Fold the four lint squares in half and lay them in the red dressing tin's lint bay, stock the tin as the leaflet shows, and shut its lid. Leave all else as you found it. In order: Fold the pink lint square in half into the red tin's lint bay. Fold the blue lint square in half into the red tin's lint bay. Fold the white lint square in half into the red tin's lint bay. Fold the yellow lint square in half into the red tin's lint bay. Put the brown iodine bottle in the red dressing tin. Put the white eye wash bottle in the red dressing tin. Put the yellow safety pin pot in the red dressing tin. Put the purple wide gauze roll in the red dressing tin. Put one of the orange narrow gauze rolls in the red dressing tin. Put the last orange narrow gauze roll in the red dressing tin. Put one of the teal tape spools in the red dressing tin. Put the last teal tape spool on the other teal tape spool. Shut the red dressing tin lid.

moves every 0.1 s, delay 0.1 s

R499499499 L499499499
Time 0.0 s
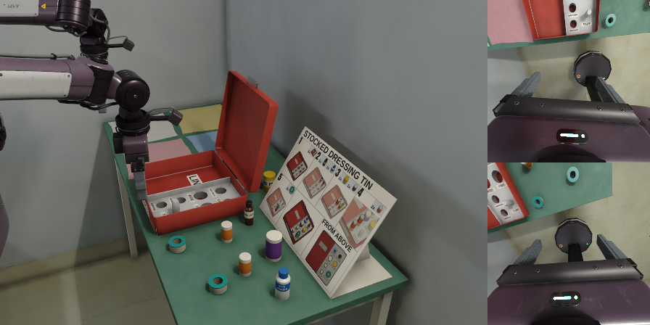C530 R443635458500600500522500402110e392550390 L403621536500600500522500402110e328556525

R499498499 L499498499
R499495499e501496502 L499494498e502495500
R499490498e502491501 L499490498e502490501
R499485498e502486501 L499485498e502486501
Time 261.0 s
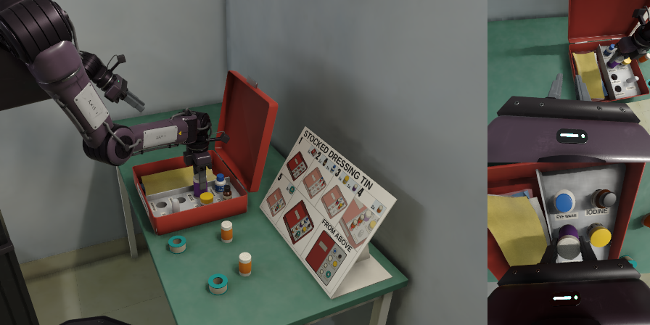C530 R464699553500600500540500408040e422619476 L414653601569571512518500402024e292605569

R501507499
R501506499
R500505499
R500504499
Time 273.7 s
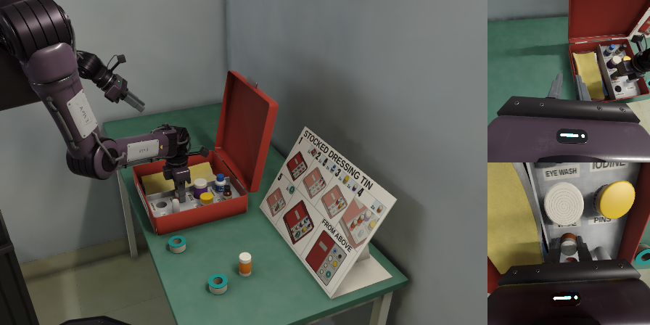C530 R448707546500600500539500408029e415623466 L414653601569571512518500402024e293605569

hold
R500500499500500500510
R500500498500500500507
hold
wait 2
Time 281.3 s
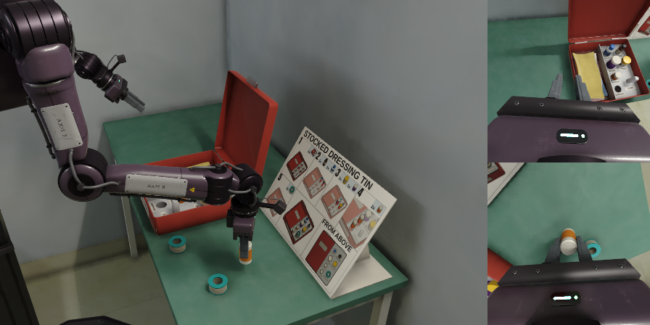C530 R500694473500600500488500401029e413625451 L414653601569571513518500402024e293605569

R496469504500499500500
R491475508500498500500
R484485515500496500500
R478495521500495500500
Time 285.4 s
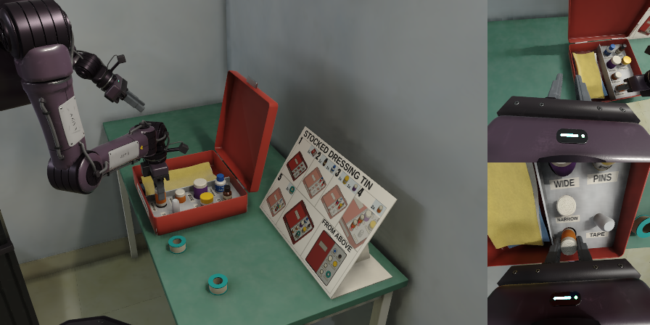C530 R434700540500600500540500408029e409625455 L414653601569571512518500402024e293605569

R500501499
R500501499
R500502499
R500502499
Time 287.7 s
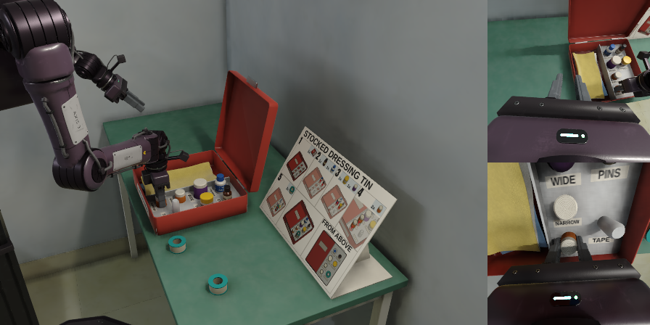C530 R434707540500600500540500408029e411625456 L414653601569571512518500402024e293604569

R500500499500500500507
hold
hold
hold
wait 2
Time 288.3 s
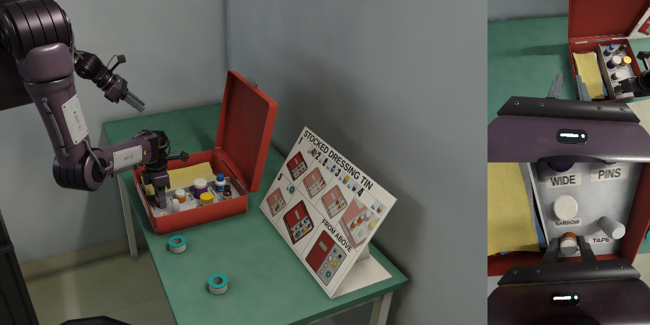C530 R434707540500600500540500408036e411625457 L414653601569571512518500402024e293605569

hold
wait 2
R500494498
R500488498
R500481499
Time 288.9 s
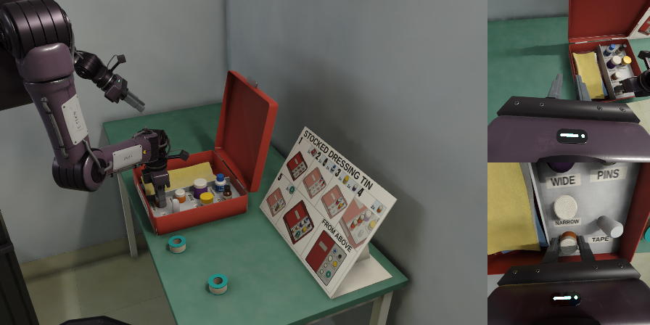C530 R434705540500600500540500408036e411625456 L414653601569571512518500402024e293604569

R500477499500500500534
R500475499
R500475498
R501476497500501500500
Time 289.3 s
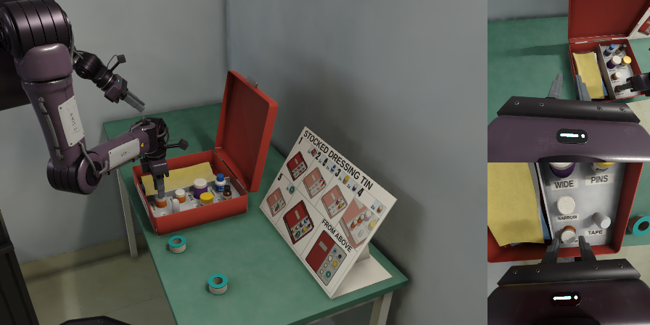C530 R434694540500600500539500408053e408625454 L414653601569571512518500402024e293604569

R502479495500504500500
R504487489500509500500
R506495485500513500500
R507500483500514500500
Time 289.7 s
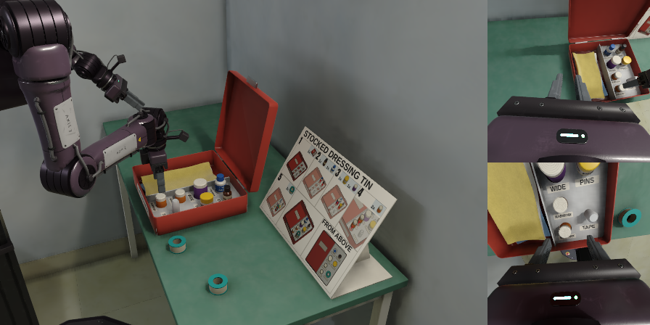C530 R435688536500600500528500404070e406625450 L414653601569571512518500402024e293605569

R507500483500514500500
R506500483500514500500
R507500483500514500500
R507499483500514500500
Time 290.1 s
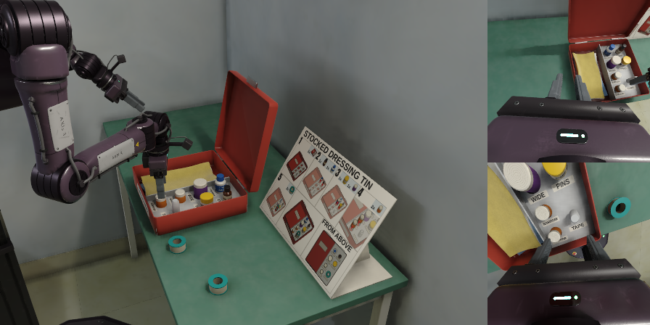C530 R438688529500600500506500400070e403625445 L414653601569571512518500402024e293605569

R507499483500514500500
R506500483500514500500
R507500483500514500500
R507500483500514499500
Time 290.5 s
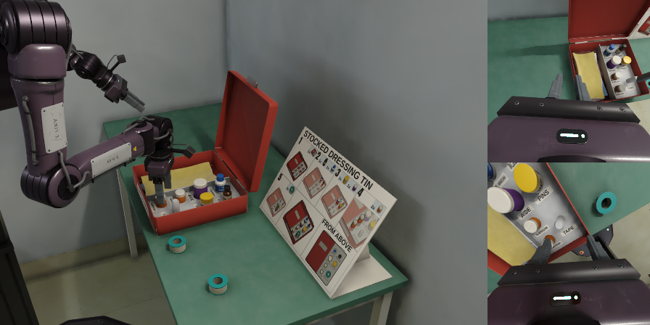C530 R442688522500600500484500401070e400624441 L414653601569571512518500402024e293605569

R507500483500514499500
R507499483500514500500
R506499483500514500500
R506500483500514500500
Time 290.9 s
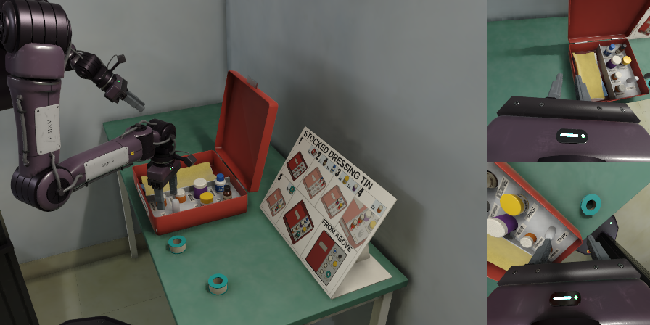C530 R445688515500600500463500407070e397623438 L414653601569571512518500402024e293605569

R507500483500514500500
R507499484500514500500
R507499483500514500500
R506500483500513500500
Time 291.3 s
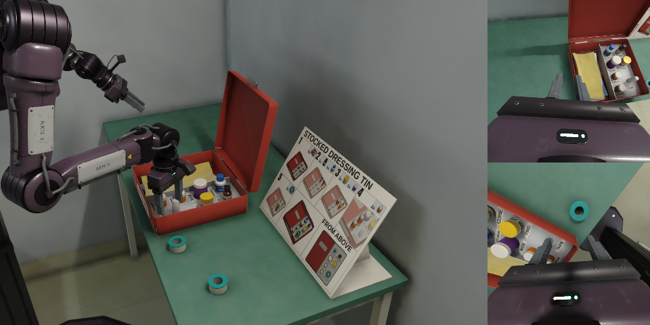C530 R448688508500600500443500418070e393622436 L414653601569571512518500402024e293605569

R506500483500513500500
R507500483500514500500
R507501484500514500500
R505506486499511500500
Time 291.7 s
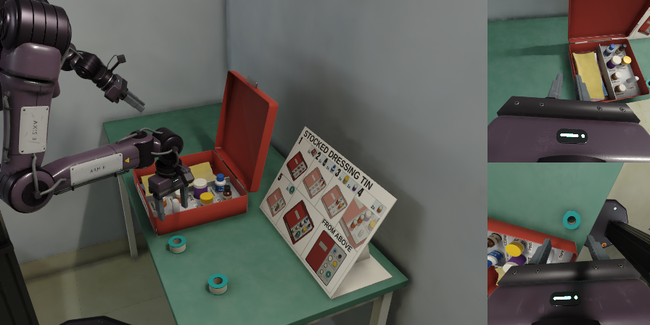C530 R451688501500600500427500431070e389621436 L414653601569571512518500402024e293605569

R504512489499509499500
R502516493500505499500
R500516497
R500513499
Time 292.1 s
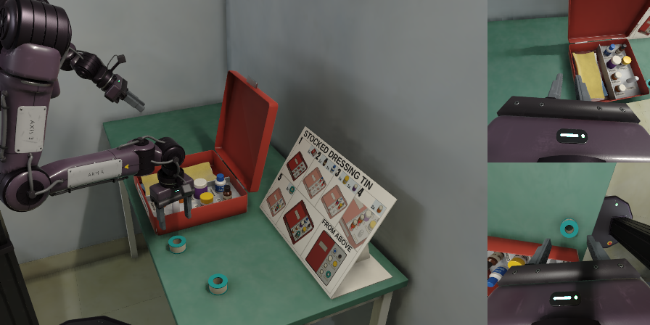C530 R452695498500600500422500438070e388621437 L414653601569571512518500402024e293605569

R500509499
R500504499
hold
hold
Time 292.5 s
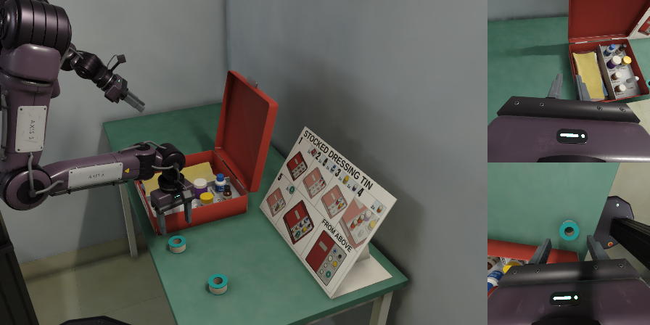C530 R452697498500600500422500438070e388621438 L414653601569571512518500402024e293605569

hold
R499506498
R500513497
R500519497e501502505
R500525498e503502506
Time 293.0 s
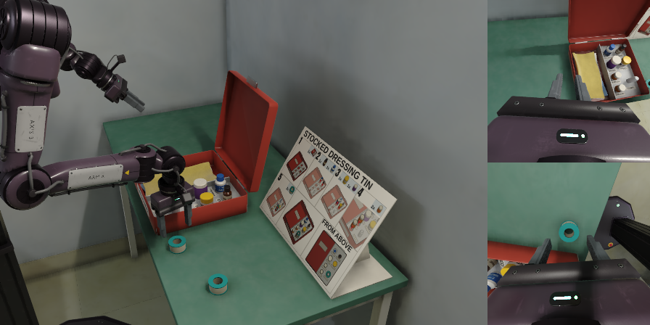C530 R452701497500600500422500438070e388622439 L414653601569571512518500402024e293605569

R500527498e504502509
R500526499e504502509
R499519499e504502507
R499511499e502502504
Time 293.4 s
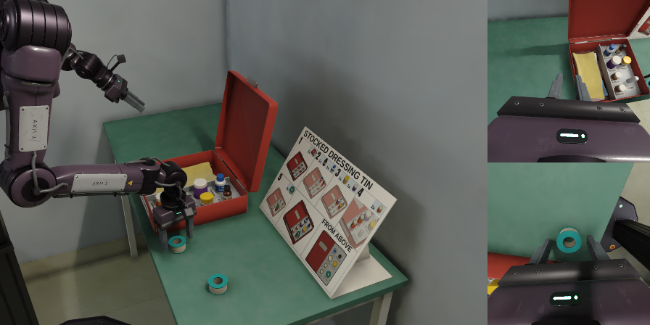C530 R452713497500600499422500438070e389623443 L414653601569571512518500402024e293605569

R500505499e501501503
Re501500501
hold
hold
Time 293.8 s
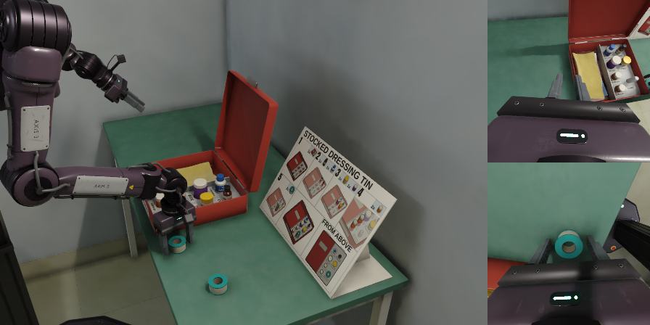C530 R452715497500600500422500437070e390623443 L414653601569571513518500402024e293605569

R500500499500500500460
R500500499500500500460
R500499499500500500460
hold
R499500499501500500460
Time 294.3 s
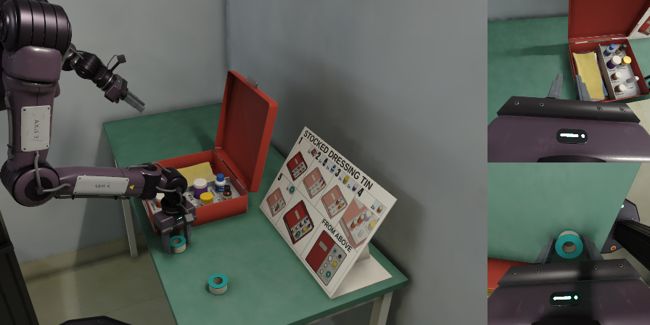C530 R452715497500600499422500437050e390623443 L414653601569571512518500402024e293605569

R499500499501500500490
R499500499500500500490
R500500499500500500490
hold
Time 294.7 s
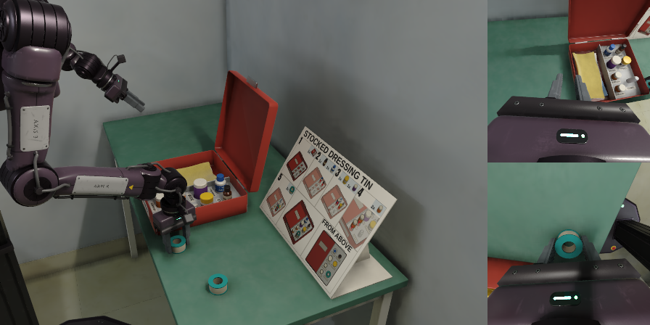C530 R452715497500600500422500437049e389623443 L414653601569571512518500402024e293605569

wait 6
R501500499
hold
hold
hold
R500495498
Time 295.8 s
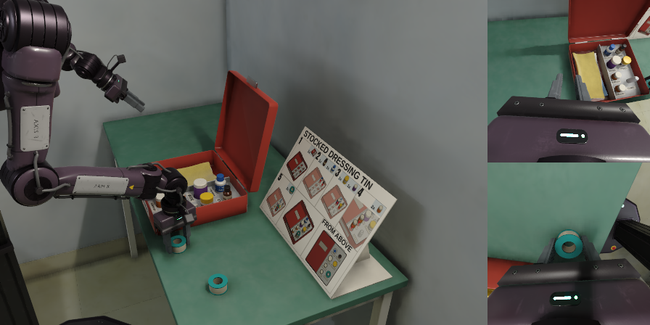C530 R452715497500600500422500437049e390623443 L414653601569571512518500402024e293605569

R500488498
R500480499
R499475499
R499474499
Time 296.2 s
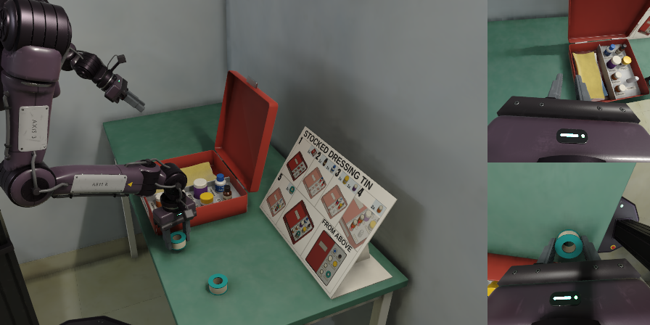C530 R452708497501600500422501438049e388622440 L414653601569571512518500402024e293605569

R500473500
R500473499
R500474499
R499477505
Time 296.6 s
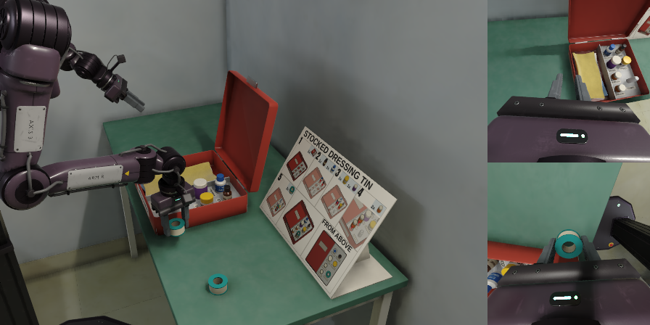C530 R452697497501600500422501437049e387621437 L414653601569571512518500402024e293605569

R498481511
R498489518
R497497523
R497500525
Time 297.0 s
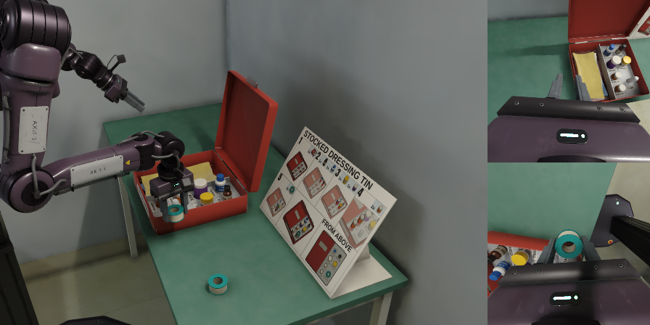C530 R451690504500600500422500438049e393622437 L414653601569571513518500402024e293605569

R497499526
R496499525
R495500525
R496500525
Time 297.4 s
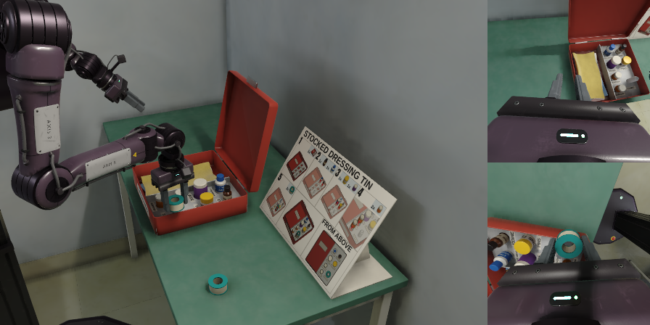C530 R450690516500600500422500437049e399624443 L414653601569571512518500402024e293605569

R496500525
R497503521
R498506515
R499507507
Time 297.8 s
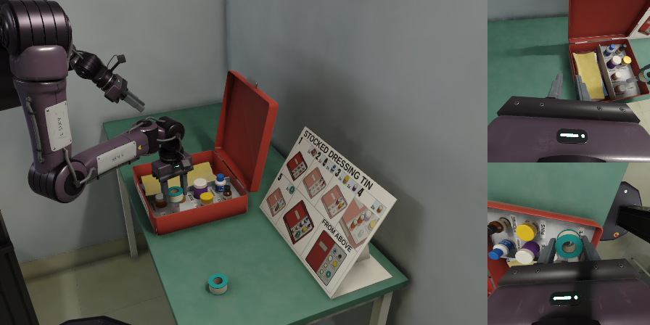C530 R449691526500600500422500437049e403625450 L414653601569571512518500402024e293605569

R499507501
R500505499
hold
R500499499
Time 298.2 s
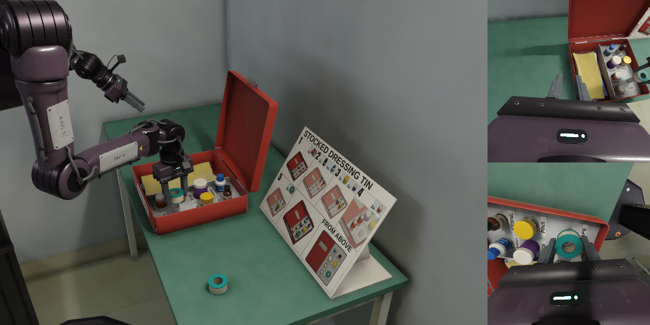C530 R448694528500600500422500437049e402625451 L414653601569571513518500402024e293605569

hold
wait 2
R499500499
R498501499
R498502499
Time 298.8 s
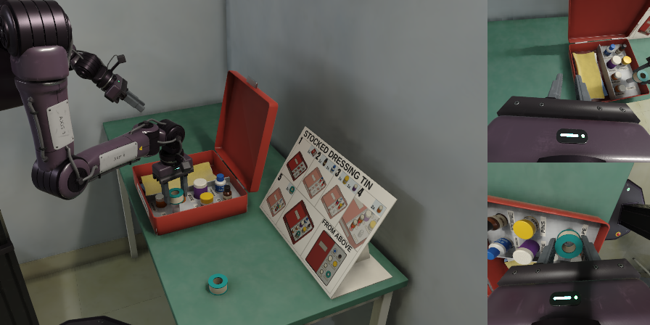C530 R448694528500600500422500437049e402625451 L414653601569571512518500402024e293605569

R499503499
R500503499
R500503499
R500503498
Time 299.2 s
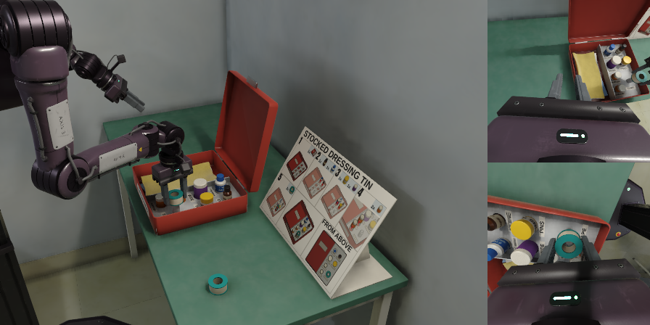C530 R448696528500600500422500437049e402625451 L414653601569571512518500402024e293605569

R500502498
R500502499
R500503499
hold
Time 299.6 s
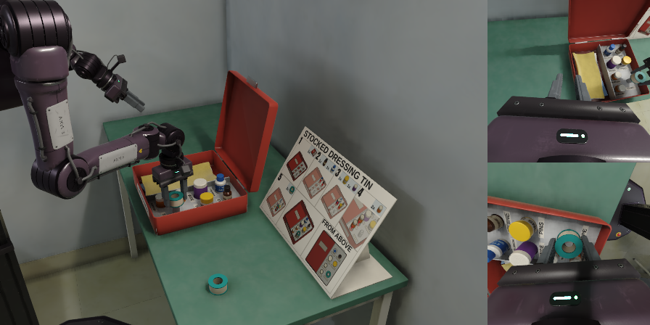C530 R448697528500600500422500437049e402625452 L414653601569571512518500402024e293605569

hold
hold
R499504499
R499509499
R500511499
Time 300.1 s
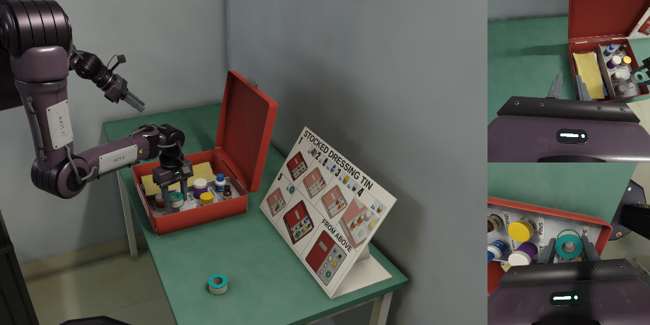C530 R448699528500600500422500437049e401625453 L414653601569571512518500402024e293605569

R500511498
R500511498
R500511499
R500509500
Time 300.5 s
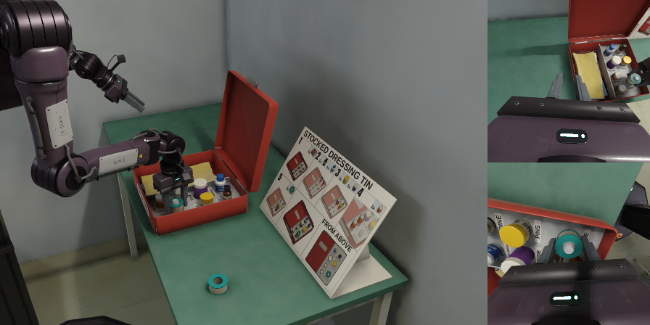C530 R448704528500600500422500437049e401625454 L414653601569571512518500402024e293605569

R500508499e503500502
R500506498
R500504498
hold
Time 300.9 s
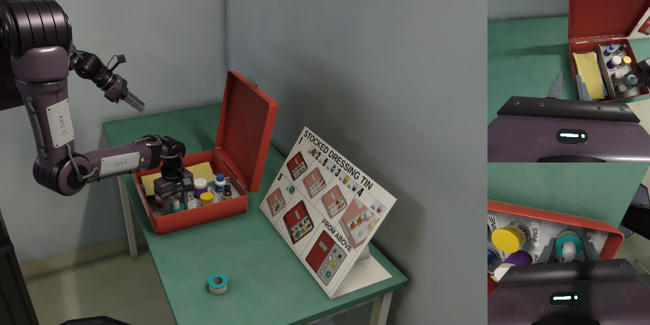C530 R448707528500600500422500437049e402625455 L414653601569571512518500402024e293605569

hold
hold
R499502499500500500510
R499502499500500500509
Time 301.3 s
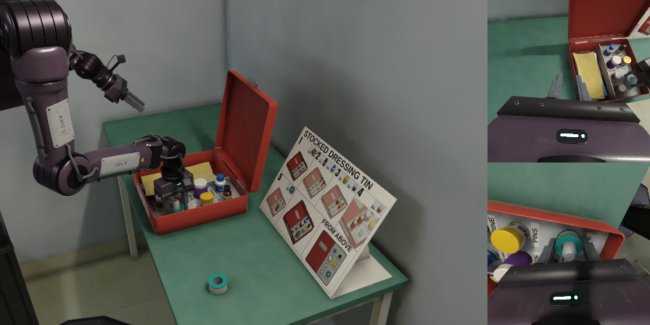C530 R448707528500600500422500437049e402625455 L414653601569571512518500402024e293605569

hold
hold
hold
hold
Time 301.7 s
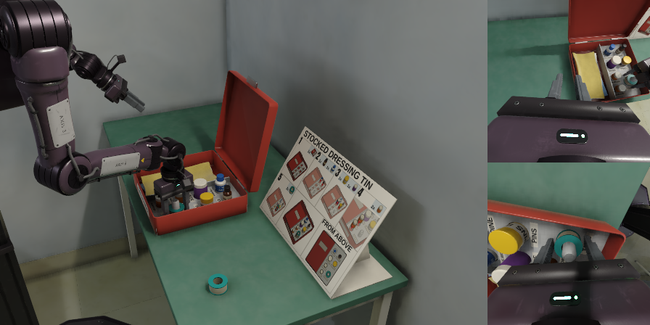C530 R448708528500600500422500437058e402625455 L414653601569571512518500402024e293605569

hold
R500499498
hold
hold
hold
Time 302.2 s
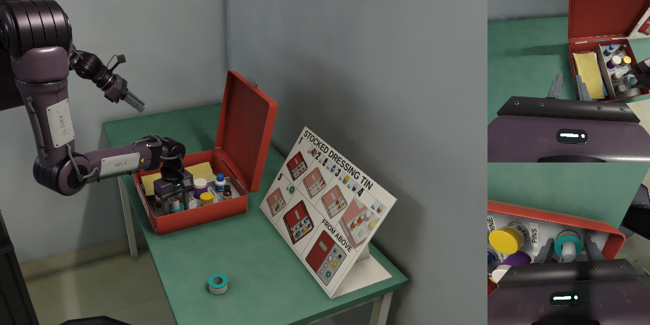C530 R448708528500600500422500437058e402625455 L414653601569571512518500402024e293605569

R500492499
R500484499
R500476499
R500470498500500500512
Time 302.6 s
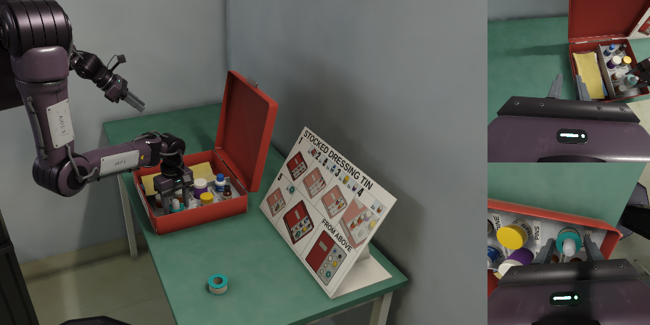C530 R448702528500600500422500438058e402625453 L414653601569571512518500402024e293605569

R501470495
R504474491
R509484482
R513494473
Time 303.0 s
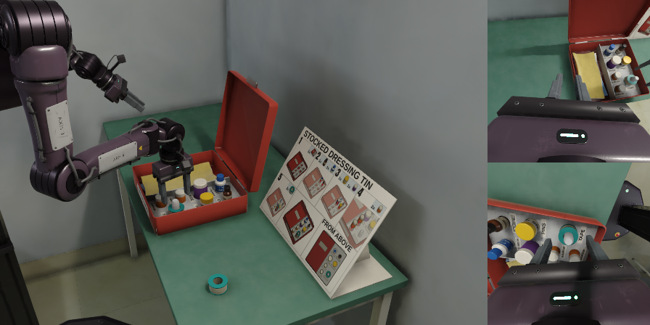C530 R450691524501600500422500437070e402625448 L414653601569571512518500402024e293605569

R515499470
R515500470
R514500470
R515500470
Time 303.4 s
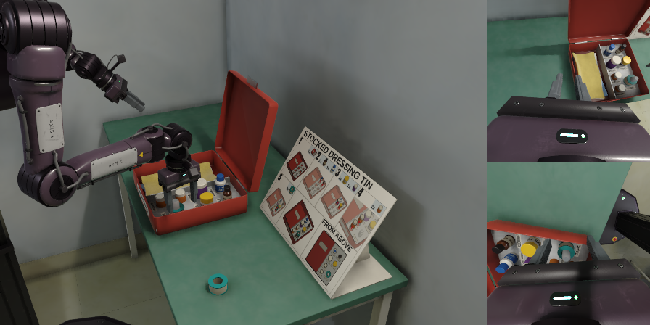C530 R456691510500600500422500437070e397624443 L414653601569571512518500402024e293605569

R515500470
R515500470
R515499470
R514499471
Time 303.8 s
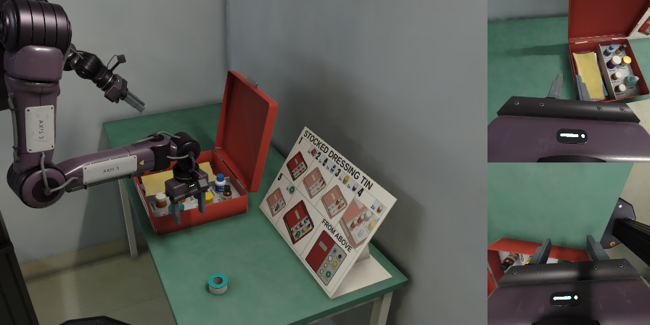C530 R463691497500600500422500437070e392623442 L414653601569571512518500402024e293605569

R514500471
R515500470
R515500470
R515500470
